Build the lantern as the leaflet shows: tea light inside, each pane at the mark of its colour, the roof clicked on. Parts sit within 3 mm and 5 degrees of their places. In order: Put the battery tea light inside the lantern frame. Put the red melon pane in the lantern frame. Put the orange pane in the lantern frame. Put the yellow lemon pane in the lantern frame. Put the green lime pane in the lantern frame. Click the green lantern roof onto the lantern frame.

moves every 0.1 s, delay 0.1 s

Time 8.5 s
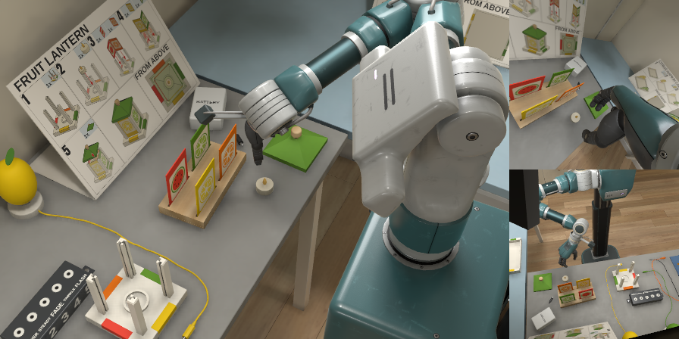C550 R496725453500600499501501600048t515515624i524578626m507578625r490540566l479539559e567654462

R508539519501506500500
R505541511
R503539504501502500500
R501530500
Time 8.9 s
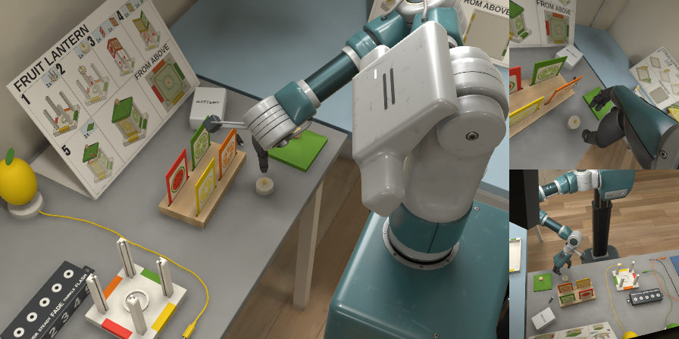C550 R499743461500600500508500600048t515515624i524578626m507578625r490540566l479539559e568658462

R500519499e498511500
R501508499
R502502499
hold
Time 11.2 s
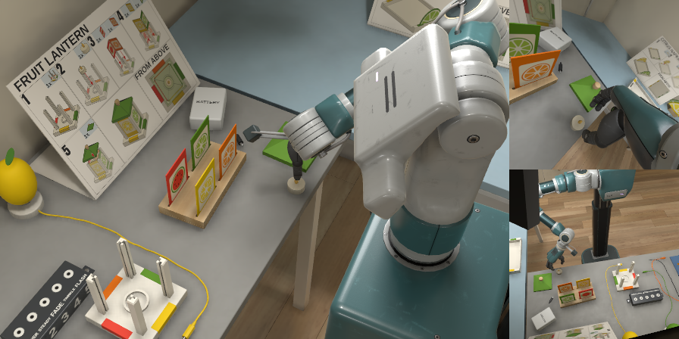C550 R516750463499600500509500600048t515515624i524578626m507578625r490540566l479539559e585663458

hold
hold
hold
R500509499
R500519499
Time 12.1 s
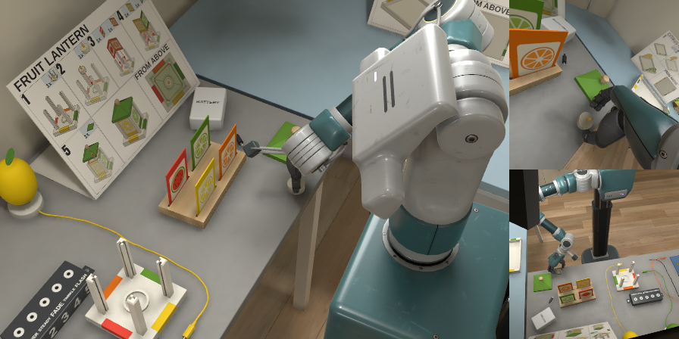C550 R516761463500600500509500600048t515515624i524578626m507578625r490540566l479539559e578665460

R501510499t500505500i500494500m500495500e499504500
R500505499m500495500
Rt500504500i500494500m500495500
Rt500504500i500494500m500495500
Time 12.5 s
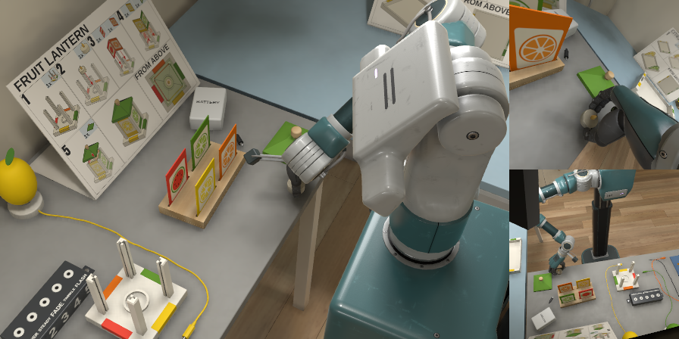C550 R516766463499600500509500600037t515520624i524572626m506572625r490540566l479539559e575667460

Rt500504500i500494500m500495500
Rt500499500i500499500m500495500
Rt500504499i500497499m500498499
Rt501512497i499494498m500496498r500500498l500501499
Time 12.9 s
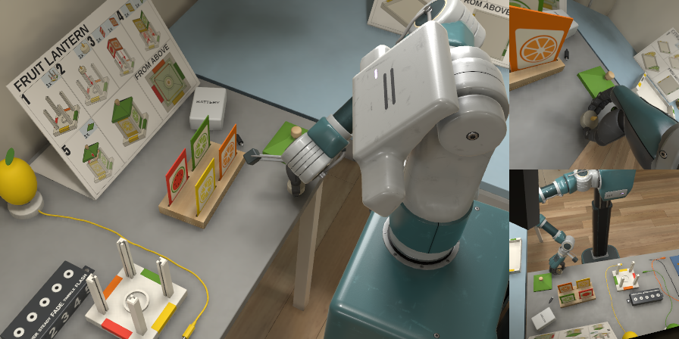C550 R516765463499600500509500600033t515520625i524568626m507568626r490540566l479539559e575667460

Rt501520495i499491497m499494497r500500497l500500497
Rt502521495i499490497m499492497r500500497
R501498499i499489497m500491497r500500497l501500497
R501489499r500500497
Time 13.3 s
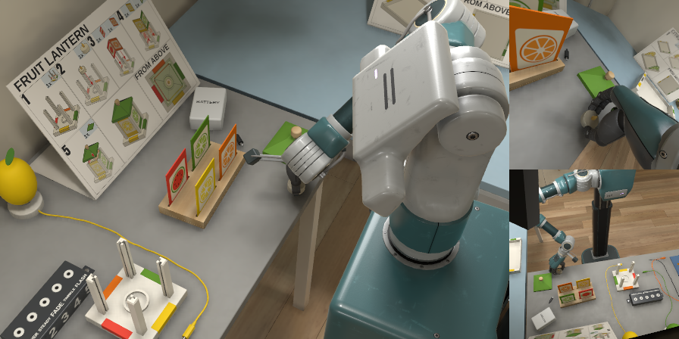C550 R516765463499600500509500600030t515523624i524568625m506568625r490540562l479539556e576667460

R500476498r500500497l501501498
R500462498r500500497l500500498
R499452498500499500500
R497448496500498500500r500501497l500500498
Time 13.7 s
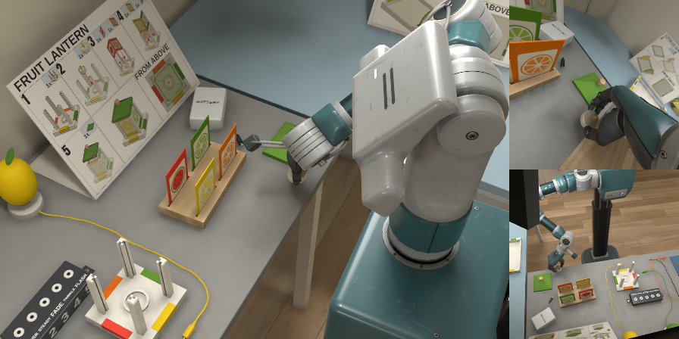C550 R516753463499600500509500600030t515523624i525567625m507568625r490540559l479539554e581664459

R493447493500497500500
R485451486500495500500
R477457478500493500500r499501499l500501499
R469469471500490500500
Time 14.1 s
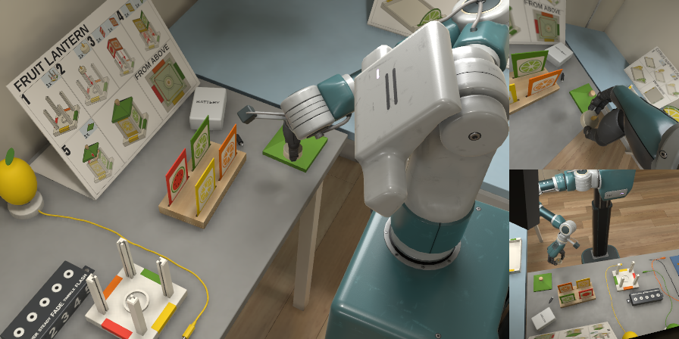C550 R512732459499600500503500600030t515523624i525567625m507568625r491541557l479540552e589661456

R464481466500487500500
R461491463500486499500r500502499l500501499
R460496461500486500500e445496512
R460499461500486500500e443494508
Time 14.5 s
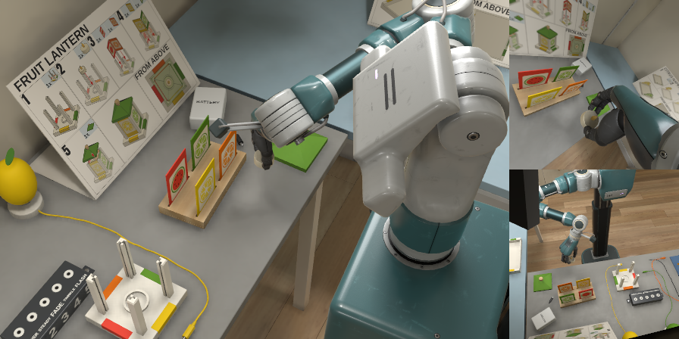C550 R496724444499600500484500599030t515523624i525567625m507568625r490542556l478541551e573661461

R461499462500486500500
R461500461500486500500
R461500461500485500500
R460500461500485500500
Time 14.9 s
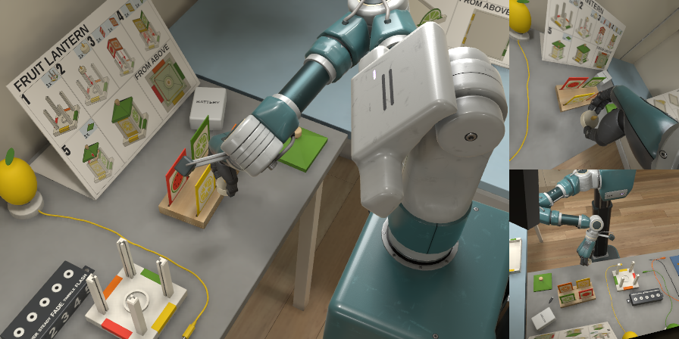C550 R479724428500600501464499593030t515523624i525567625m507568625r490543556l478541551e547660463

R461499462500486501500
R461499462500486501500e454498486
R461499461499486500500e455497483
R460500461499486500500e458498481
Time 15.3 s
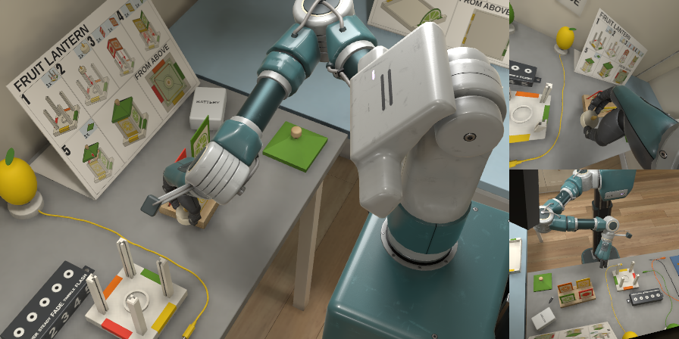C550 R462724412500600501445499583030t515523624i525567625m507568625r490543556l478541551e525660458

R460500462500486501500
R463501464500486501500
R467503467500487501500
R476505476500491501500
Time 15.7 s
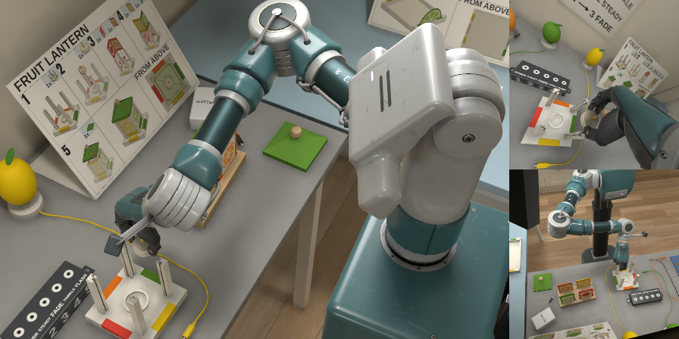C550 R445725396500600500429500570030t515523624i525567625m507568625r490543556l478541551e507660449

R486507485500495500500
R495506493t503520495
R499502497
R500500499500500501500
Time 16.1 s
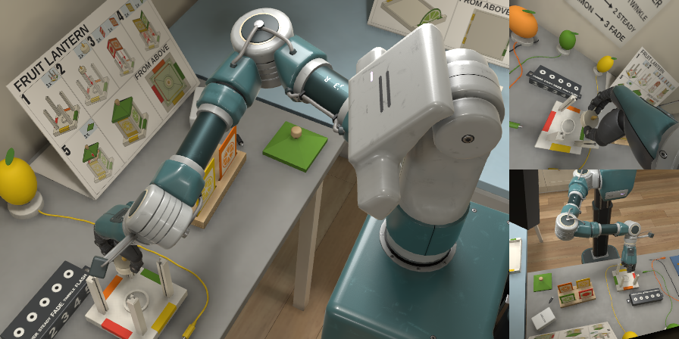C550 R439727390500600501424500565030t516523624i525567625m507568625r490543556l478541551e500661444

hold
hold
R501499499
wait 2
R500511499
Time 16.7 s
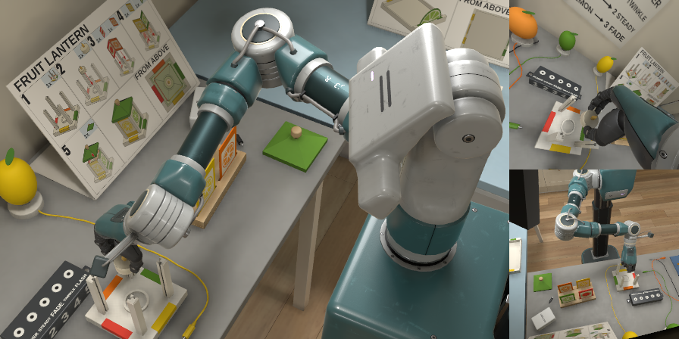C550 R439727391499600500424499565030t516523624i525567625m507568625r490543556l478541551e501661444

R500524499
R500535498
R500541498
R501544498
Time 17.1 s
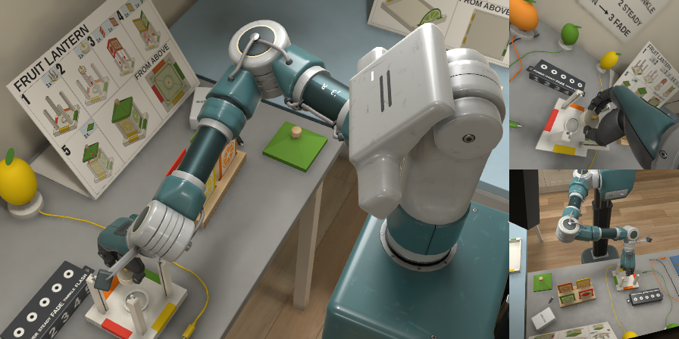C550 R439739391500600501424499565030t516523624i525567625m507568625r490543556l478541551e500666443

R501542499
R501534499
R501524499
R501511499
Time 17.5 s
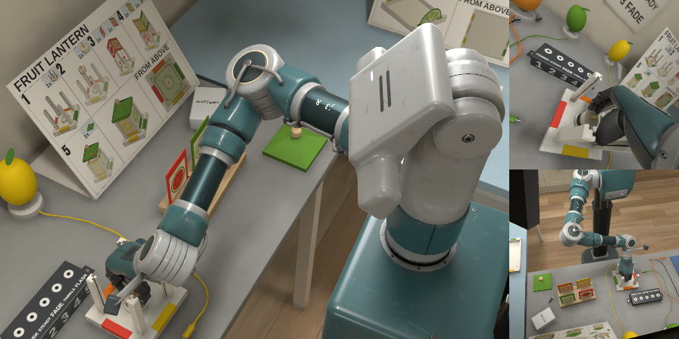C550 R439755391500600500424499565030t516523624i525567625m507568625r490543556l478541551e499676440

hold
hold
hold
R500500499
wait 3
R500502499
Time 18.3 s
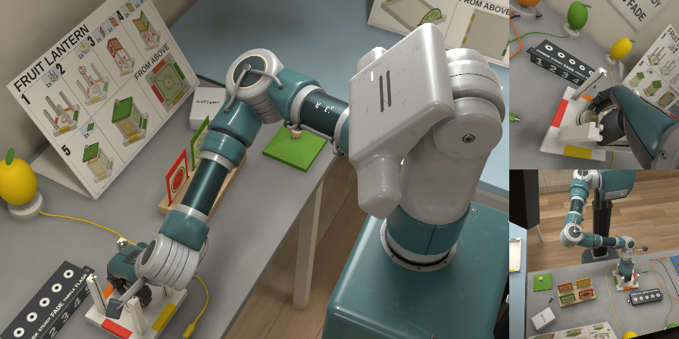C550 R439757391499600501424499565030t516523624i525567625m507568625r490543556l478541551e499678440

R499504499499501500500
R499506499
R500505499
R501503499
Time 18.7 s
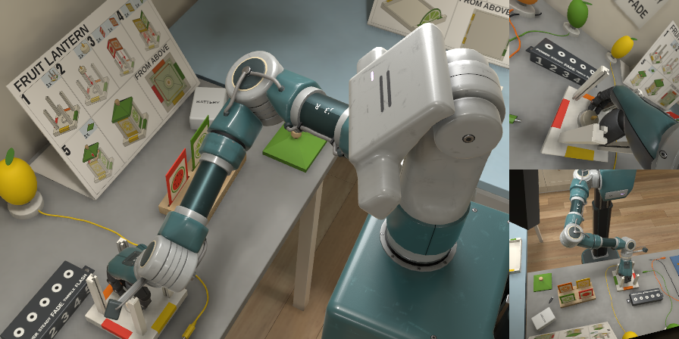C550 R439759391499600499425500566030t516523624i525567625m507568625r490543556l478541551e499679440

hold
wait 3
R500499499t501510498i499495499m500496499
R500498499t499500500i500499500m500499500
Rt500499500i500501500m500501500
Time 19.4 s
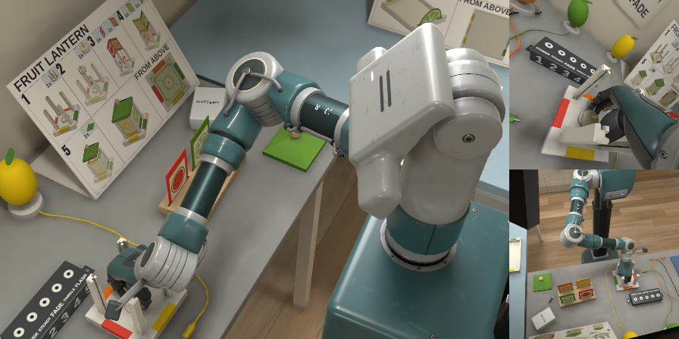C550 R439759391500600500425500566031t516522624i525568625m507568625r490543556l478541551e499679439

R501497499t500499500i500502500m500502500
R501490499t500499500i500502500m500502500
R500481499t500498500i500503500m500503500
R500471498t500494500i500507500m500507500r500498504l500499503
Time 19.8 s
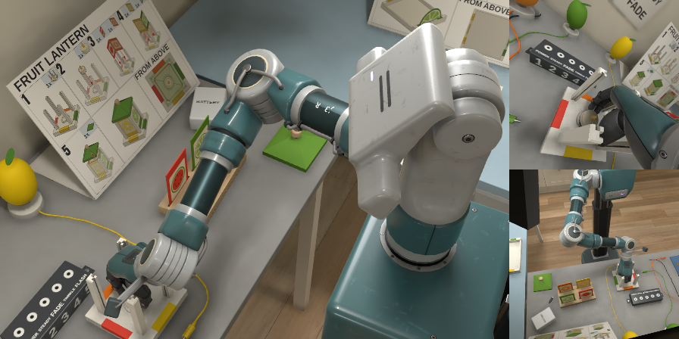C550 R439756391499600500425500566035t515520624i525570625m507571625r490543556l478541551e499678440

R500463498t500496500i499506500r500499504
R501455500t500498500i499504500r500498507l501498506
R502453505501499500500t500505500i499496500m499496500r500499507l501499507
R505463519501497500500t500511500i500490500m499490500l501499505
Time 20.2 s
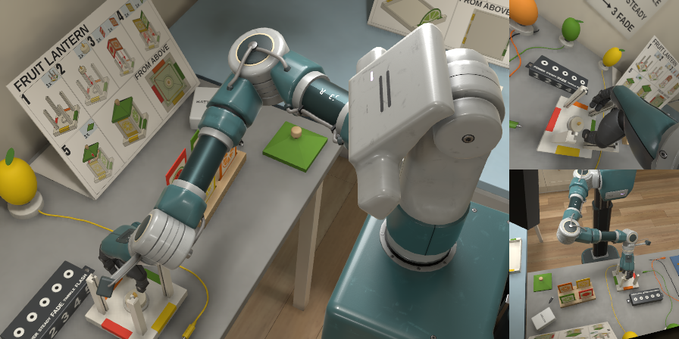C550 R439739391499600500425499566045t515516624i524576625m507577625r490541562l479539556e500670442

R509477534500495500500t500513500i500488500m500488500
R512489545499494500500t500511500i500489500m500489500
R513497548500494500500t500503500i500494500m500495500
R512500548500494500500t500503500i500497500m500496500
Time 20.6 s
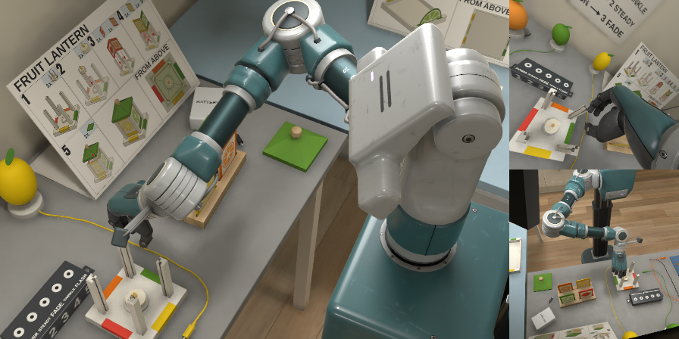C550 R443731407499600500420499560018t515530624i524563626m506563626r490541566l479539559e513661452

R512500547500493500500t500500499i500498499
R513500548501493500500t500507498i499495499m500496498r500500499l500500499
R513499549501494500500t499500500i500499500m500499500r500499500l500500501
R512499549500494500500t500506499i499498499m500497499r500500499l500500499
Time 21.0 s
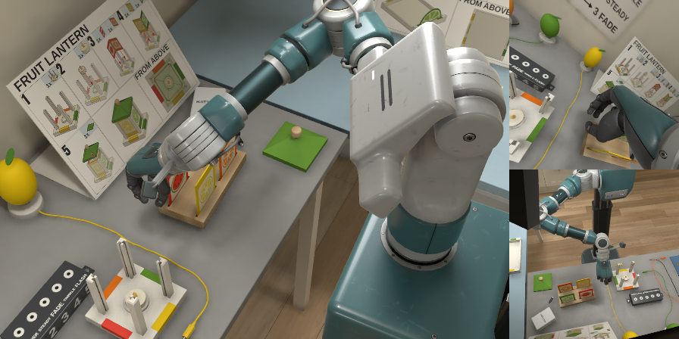C550 R448731429499600501414499552011t515533623i523558625m506559624r490541565l479539559e533660461

R512500548500494500500t501511497i499495498m500495498r500500497l500500498
R512502545500494501500t500498500i500502500m500501500r500500501l501500500
R511504540500494501500t500495502l500500501
R508507527i501505502m500504502r500500502
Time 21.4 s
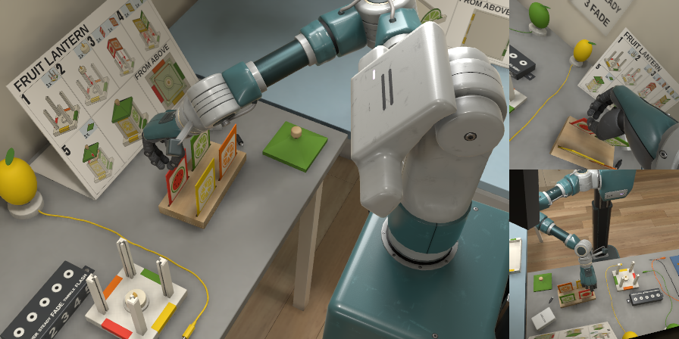C550 R453732449499600500410499544006t515537622i523558624m506558624r490540565l479539559e550659463

R504509514501498500500t500498501m500502501e505499501
R501507504e499498501
hold
hold
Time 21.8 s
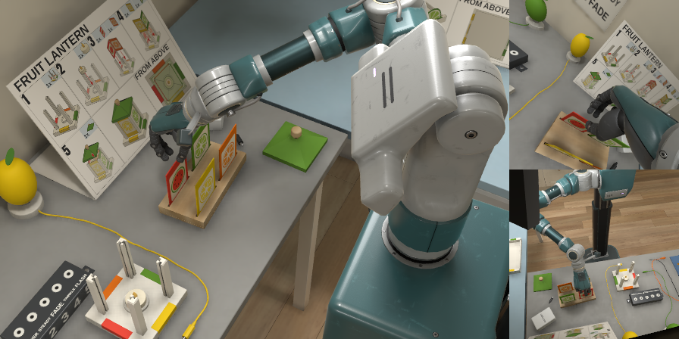C550 R454735456499600501409499541013t515533624i524561626m506561625r490540566l478539559e554659463

hold
hold
R502506499
R503512499499500499500
R503514499
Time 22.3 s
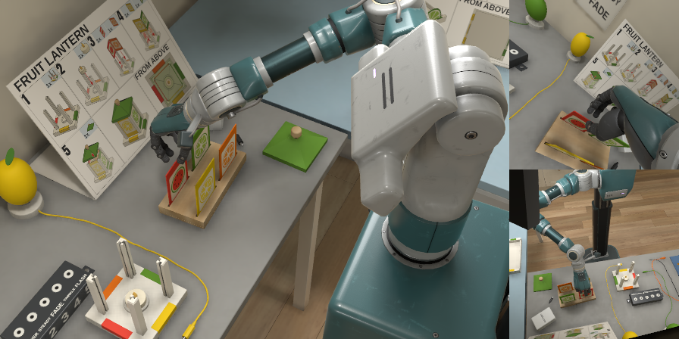C550 R455737456499600501409499541013t515533624i524561626m506561625r490540566l478539559e554660463

R501512499t500502500i500496500m500497500
R500508499t500505500i500494500m500495500
R500505498i500494500m500495500
R501502498t500504500i500493500m500495500
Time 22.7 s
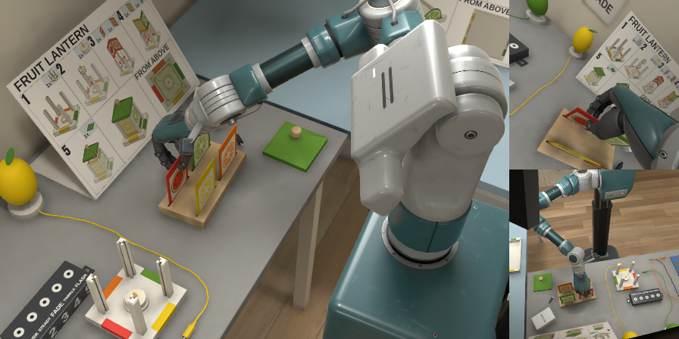C550 R455741456500600500409500541004t515537624i524556626m506556625r490540566l478539559e553661463

Rt500504500i500494499m500495500
Rt500504500i500496499m500495500
Rt500502499i499497499m500499499
Rt500504498i499496499m500499498r500500498l501501498
Rr500500497
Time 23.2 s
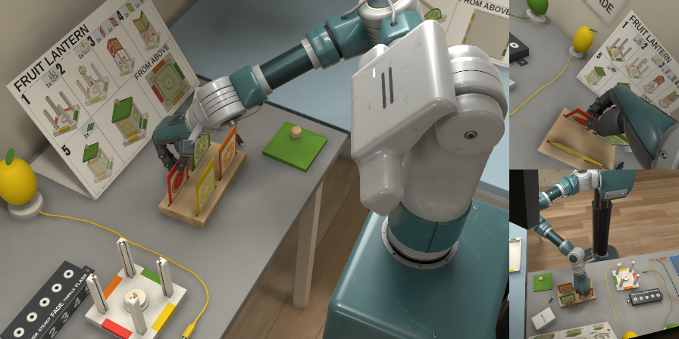C550 R455742456500600500409500541000t515538625i524553626m506553626r490540566l478539559e553661463

R501498499r500500497l501500497
R501490499m500499500r500500497l500500498
R500479498
R500469498
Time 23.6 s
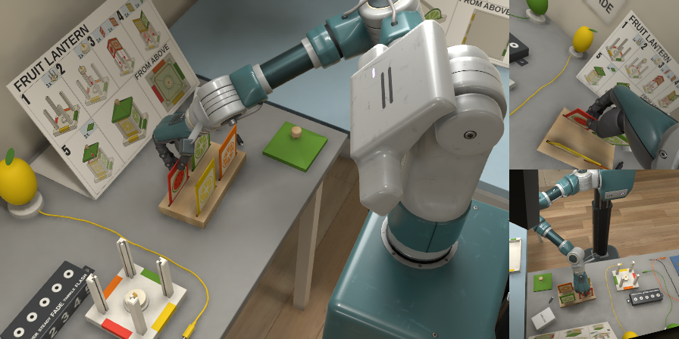C550 R455739456500600500409500541000t515538624i524552626m507553625r490540562l479540556e554660463

R500462499
R500455498t501504499i499498499r500501499l500500499
R499449496500502500500e506485499
R497448488501507500500e498483499
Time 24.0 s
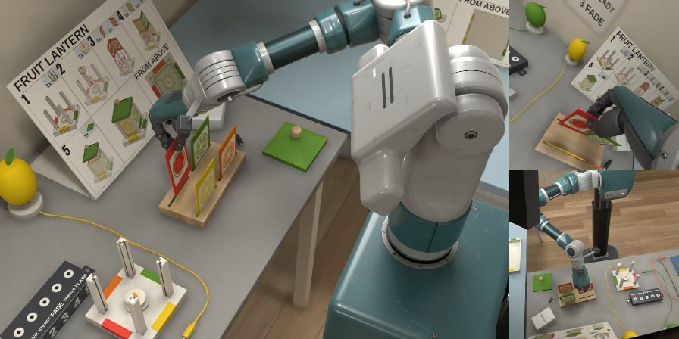C550 R455722456499600500409499541000t515538624i524551626m507553625r490541561l479540555e558655463

R494453478501514500500e487482499
R490466464500522500500
R487480454500529500500
R485491448501532500500
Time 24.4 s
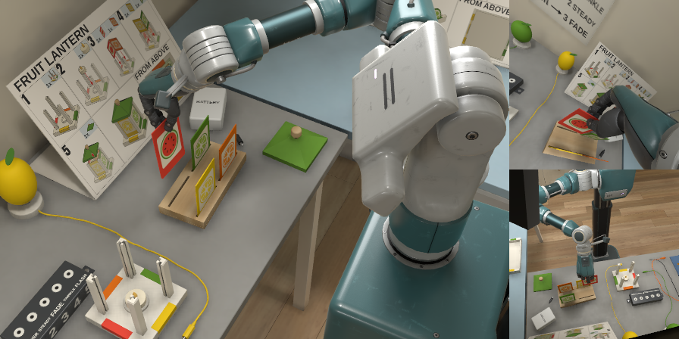C550 R452704445499600500422499563000t515538624i524552626m507553625r490541561l479540555e545647462

R484497446502534500500
R485500446502534500500e423488472
R485500445501534500500e425491464
R485500445501534500500e430485455
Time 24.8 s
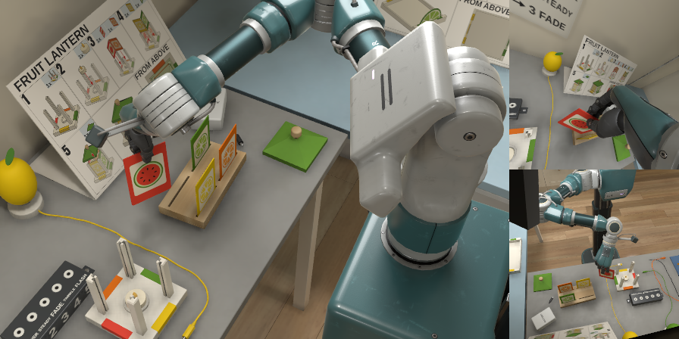C550 R445703423498600502461497592000t515538624i524552626m507553625r490541561l479540555e514642451

R485500446501534500500e436477445
R486499446502534500500e445473439
R486499447502534500500e453478436
R487501449502532500500e461485436
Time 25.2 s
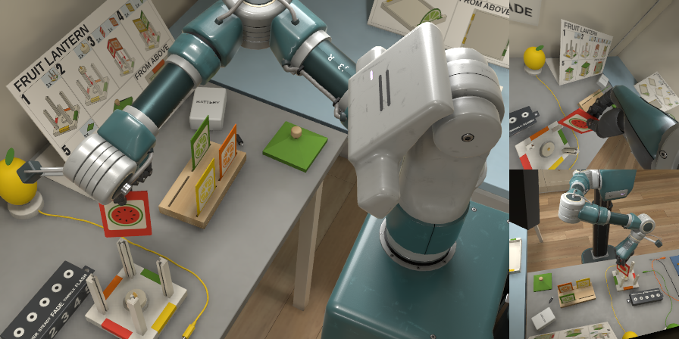C550 R440703403499600503504497600000t515538624i524552626m507553625r490541561l479540555e494634432

R488503454501529500500e469498446
R491506467500521500500e479508464
R495508481500512500500e487513481
R499506492500505500500e494508492
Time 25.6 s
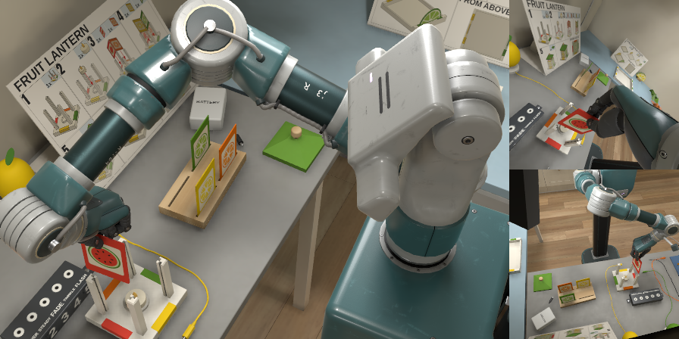C550 R435705384501600505544495589000t515538624i524552626m507553625r490541561l479540555e481632410

R501502497
R501500499499500501500
hold
hold
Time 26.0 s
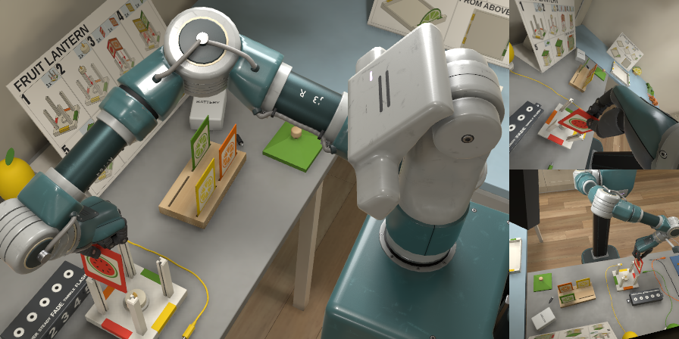C550 R434706382501600505549495587000t515538624i524552626m507553625r490541561l479540555e479634408

hold
R501499499
R501500499501501499500
R500501498501502498500e496509497
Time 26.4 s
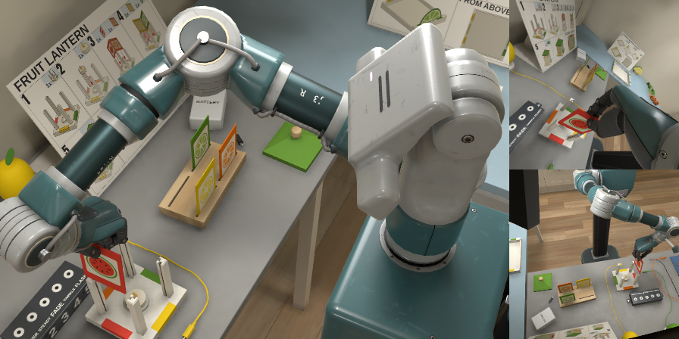C550 R434706382501600504549496587000t515538624i524552626m507553625r490541561l479540555e479634408

R500502498501503497500e495514498
R500502498501503496500
R500502498501503496500e495512496
R501503498501503497500
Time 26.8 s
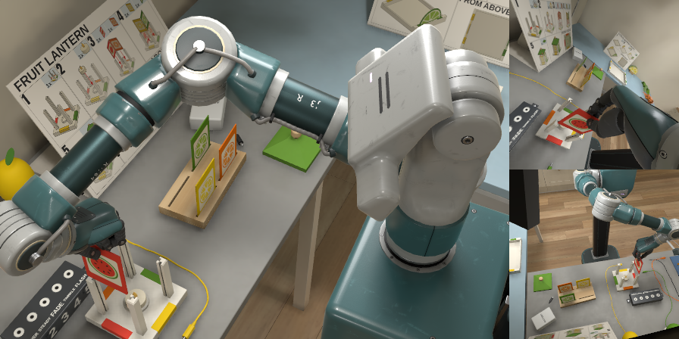C550 R434707382506600506552492585000t515538624i524552626m507553625r490541561l479540555e477639406

R501504498500503498500
R501504499
R501505499
R501505499
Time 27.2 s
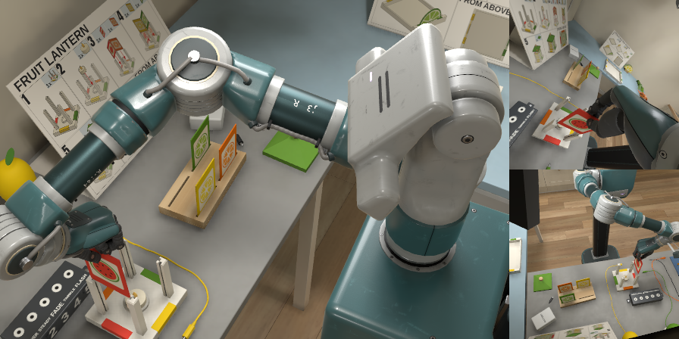C550 R434709381509599505555490583000t515538624i524552626m507553625r490541561l479540555e476641406

R501505499
R501505499
R501504499
hold
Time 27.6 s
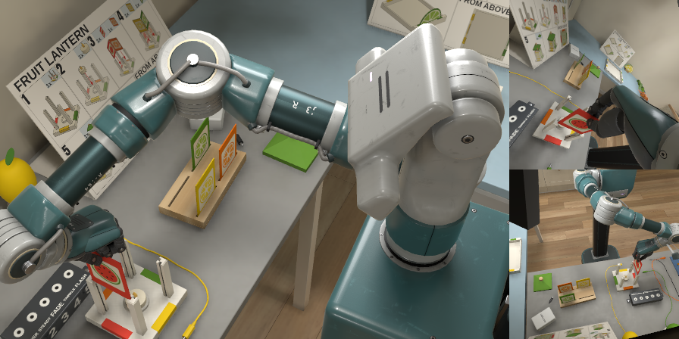C550 R434711381509599506555490583000t515538624i524552626m507553625r490541561l479540555e476642406

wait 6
R501500499
hold
hold
R501509500e498515503
R501519500e497524504
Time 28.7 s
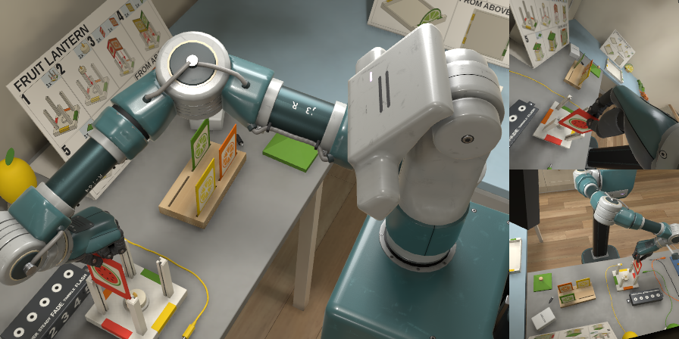C550 R434712381509599506555490583000t515538624i524552626m507553625r490541561l479540555e476642406

R501526500e497527503
R501527499e496528500
R501531499e498532501
R501534499
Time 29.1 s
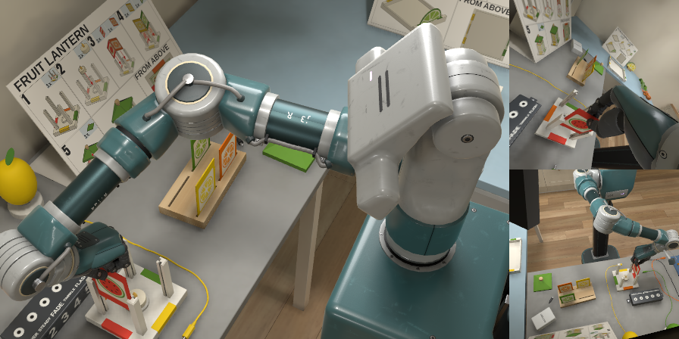C550 R434723381510599505555490583000t515538624i524552626m507553625r490541561l479540555e475653407

R501532499e500530499
R501526499e500528498
R501520499e500522497
R501513499i500499500e501514498
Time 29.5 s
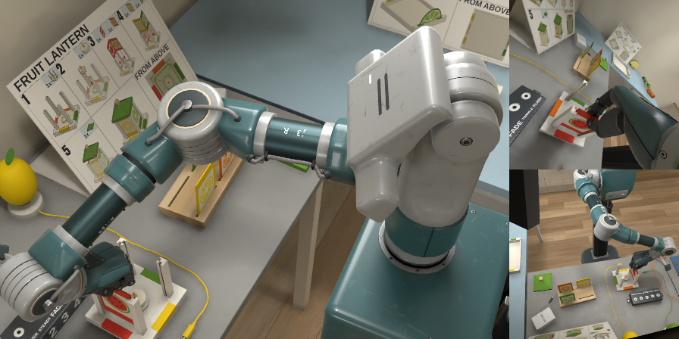C550 R434736382510599505555490583000t515538624i524551626m507553625r490541561l479540555e475666407

R501508499t500501500m500499500
R501504499t500499500i500500499m500501500
Rt500498500i500501500m500502500
Rt500498500i500503500m500503500
